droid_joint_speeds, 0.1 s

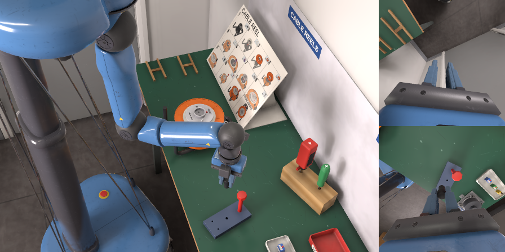R joints 57 -4 114 0 -110 92, 257 -489 188, 0 -1 -100, 51 -86 0, 20. L joints 33 -5 118 0 -104 -1, 371 401 207, 13 8 -99, -53 85 0, 24. Torso joints 837. Base. Camera -368 -1112 1496, 39 51 -77, 80 -61 0

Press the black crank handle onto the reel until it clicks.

[-0.64, -0.27, 0.29, 0.02, -0.01, 0.04, 1.00, -0.01, -0.01, 0.01, 0.00, 0.00, 0.01, 0.75, 0.000, 0.000, 0.000, 0.00]
